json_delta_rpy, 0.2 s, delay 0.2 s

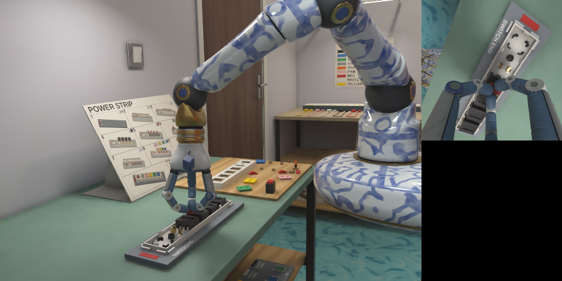R 417 381 51, -2 14 -99, 100 -2 -3, 8, tips 0 -6 131, 14 6 132, -14 6 132. Base. Camera 10 1021 348, 47 -86 -19, -88 -47 -4

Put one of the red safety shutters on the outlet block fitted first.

{"arm": {"grip": 0.00}}
